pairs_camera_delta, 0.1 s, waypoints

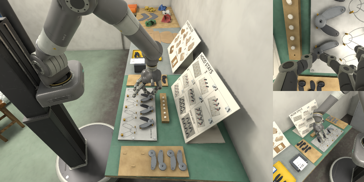R 88 6 887, 4 73 68, -100 0 6, 6, tips 0 -16 176, 30 102 173, 0 13 178, -30 100 173. Base. Camera 1485, -6 -73 -68

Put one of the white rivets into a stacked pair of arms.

position x=+0 y=+0 z=+0 rotation rx=-0.2 ry=+0.0 rz=-0.2 grip=-6 thumb thumb_x=+0 thumb_y=+7 thumb_z=-3 index index_x=+0 index_y=+0 index_z=+0 middle middle_x=+0 middle_y=-9 middle_z=-3 ring ring_x=+0 ring_y=+0 ring_z=+0 | base forward=+0 left=+0 turn_left=-0.1
